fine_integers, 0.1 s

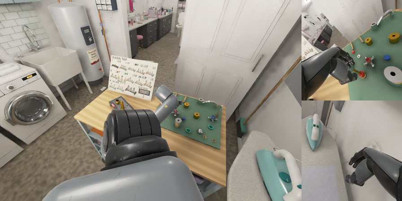R 527 -238 1109, 0 0 -100, 98 18 0, 34, tips 17 21 123, 26 72 125, 6 72 125, -15 72 121. L 305 602 978, 0 1 -100, -53 -85 -1, 26, tips 17 -27 123, 26 -69 124, 6 -69 124, -13 -40 65. Base. Head 77 43. Camera 69 81 1550, 17 72 -68, 97 -23 0
52657,-23778,110873,20103,24112,-43,3409,1662,2148,12341,2582,7211,12476,560,7204,12454,-1486,7244,12102,30549,60193,97755,-30067,8680,68,2576,1682,-2682,12295,2556,-6924,12409,560,-6893,12388,-1314,-4026,6520,0,0,0,13391,7425

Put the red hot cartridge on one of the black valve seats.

52694,-23796,110856,20106,24114,-44,3453,1672,2123,12373,2593,7255,12482,560,7219,12410,-1505,7246,12099,30561,60197,94843,-30068,8647,22,2498,1682,-2582,12295,2556,-7024,12409,560,-6993,12388,-1310,-4009,6537,-3,2,0,13385,7426
